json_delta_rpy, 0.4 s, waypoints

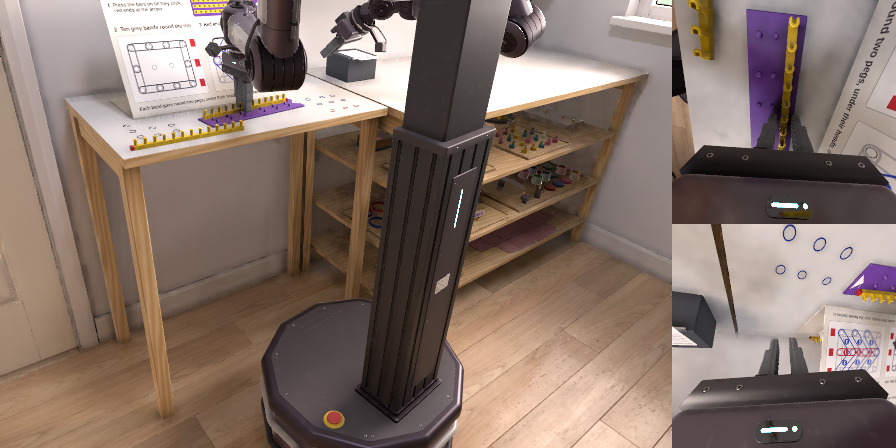R 450 -257 917, 70 17 -70, -25 97 0, 14. L 445 32 819, 0 0 -100, 100 0 0, 20. Base. Camera -566 760 1216, 58 -63 -51, -71 -70 7

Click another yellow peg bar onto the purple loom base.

{"right": {"position": {"x": -0.3, "y": 0.2, "z": 0.1}}, "left": {"position": {"x": -4.0, "y": 11.2, "z": 28.4}, "rotation": {"roll": 0.0, "pitch": 0.0, "yaw": -0.3}}}
